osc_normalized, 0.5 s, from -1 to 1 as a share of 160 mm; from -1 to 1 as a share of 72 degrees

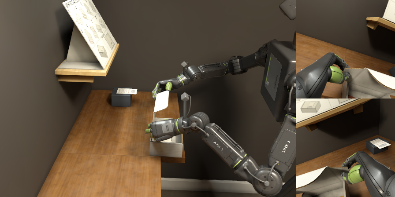R 557 -207 962, 34 74 -58, 91 -41 1, 5, tips 15 35 124, 24 53 126, 6 58 126, -10 40 66, -21 39 59. L 551 83 957, 37 -73 -58, -89 -46 0, 0, tips 15 -40 124, 23 -52 125, 6 -56 125, -10 -40 62, -20 -39 56. Base. Camera 462 1174 1593, 9 -90 -42, -99 -11 3

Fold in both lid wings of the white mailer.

[-0.176, 0.101, -0.006, -0.002, -0.005, -0.294, 1.00, 0.010, 0.082, -0.024, -0.012, -0.024, -0.012, -0.004, -0.050, -0.019, 0.001, 0.002, -0.030, 0.005, 0.003, -0.025, -0.172, -0.111, -0.013, 0.006, -0.001, 0.292, 1.00, 0.000, 0.000, 0.000, 0.000, 0.000, 0.000, 0.004, 0.008, -0.003, -0.002, -0.002, -0.025, -0.005, -0.007, -0.020, 0.000, 0.000, 0.000]
